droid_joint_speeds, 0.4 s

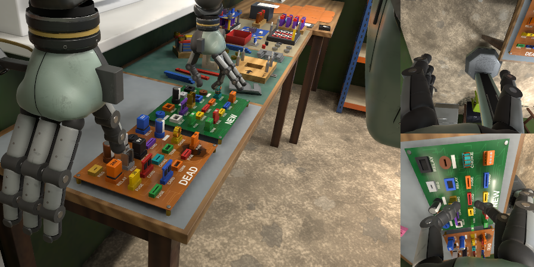R joints 107 59 -123 104 -73 7 -45, 473 -374 73, -8 1 -100, -100 4 8, 26, tips 0 -22 145, 23 97 134, 0 21 146, -23 102 130. L joints 135 55 -125 133 -76 20 -107, 399 269 216, 0 0 -100, 0 -100 0, 126, tips 0 76 145, 23 -74 147, 0 -74 147, -23 -74 147. Torso joints 659. Base. Camera 179 535 471, 27 -82 -51, -93 -36 8

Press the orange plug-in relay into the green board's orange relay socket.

[-0.13, -0.47, 0.18, 0.12, 0.06, -0.02, 0.59, 0.80, 0.000, 0.000, 0.000, 0.000, 0.000, -0.001, 0.000, 0.000, 0.000, 0.000, 0.000, 0.000, 0.00, 0.00, 0.00, 0.00, 0.00, 0.00, 0.00, 0.00, 0.000, 0.000, 0.000, 0.000, 0.000, 0.000, 0.000, 0.000, 0.000, 0.000, 0.000, 0.000, -0.001, 0.000, 0.000, 0.000]
